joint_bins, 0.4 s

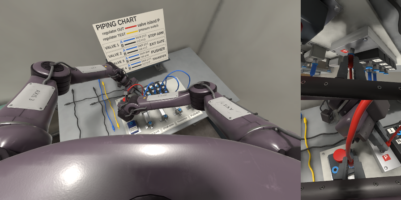R joints 58 -2 -107 81 -32 -69 -48, 458 147 912, 70 12 -71, 17 -99 0, 11. L joints 74 22 -121 54 -31 50 29, 521 67 894, -25 -67 -70, 94 -35 0, 11. Torso joints 873. Base. Head 0 62. Camera 123 2 1565, 47 0 -89, 0 -100 0

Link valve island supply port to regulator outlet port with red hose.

128 128 128 127 128 129 128 57 128 127 128 127 128 129 128 62 128 128 128 128 128 128
